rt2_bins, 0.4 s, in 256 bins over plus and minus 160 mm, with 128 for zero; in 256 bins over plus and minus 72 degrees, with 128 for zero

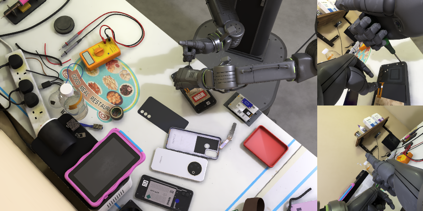R 404 -115 132, 100 -3 9, -4 -99 10, 0, tips 58 78 67, 19 37 50, 4 35 44, -10 35 40, -24 33 47. L 425 -117 38, 0 -20 -98, 0 98 -20, 6, tips 12 -26 104, 13 -52 106, 5 -36 63, -8 -34 56, -18 -33 50. Base. Camera 1045 67 1380, -36 -16 -92, -34 94 -3

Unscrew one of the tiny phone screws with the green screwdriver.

0 127 129 125 128 128 131 255 128 128 128 128 128 128 128 128 128 128 128 128 128 128 128 128 128 128 128 128 128 237 128 128 128 128 128 128 128 128 128 128 128 128 128 128 128 128 128 128
